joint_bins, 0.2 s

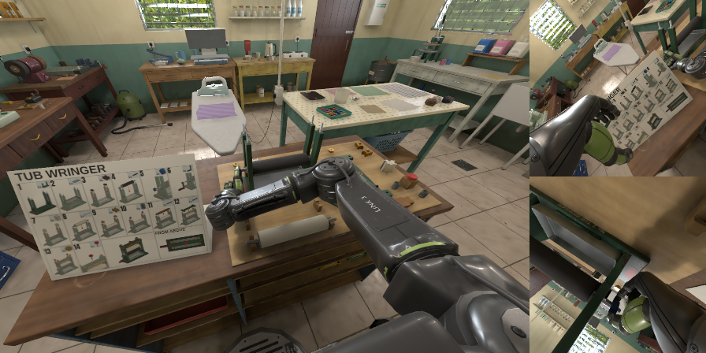R joints 79 13 -106 93 10 -95 -74, 599 -70 114, 93 -25 29, 26 -15 -95, 10, tips 16 29 124, 16 63 125, 6 45 62, -10 43 56, -22 42 51. L joints 103 79 -52 119 100 -100 28, 352 330 349, 0 0 -100, -97 25 0, 64, tips 15 -7 125, 21 -86 126, 4 -87 126, -13 -87 122, -27 -89 109. Torso joints 438. Base. Head -17 42. Camera 103 -21 534, 71 -21 -67, -29 -96 0

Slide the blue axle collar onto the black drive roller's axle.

126 138 136 138 126 139 139 0 128 128 128 128 128 128 128 128 128 128 128 128 128 128 128 128 128 128 128 128 128 128 171 128 128 128 128 128 128 128 128 128 128 128 128 128 128 128 128 128 128 128 128 128
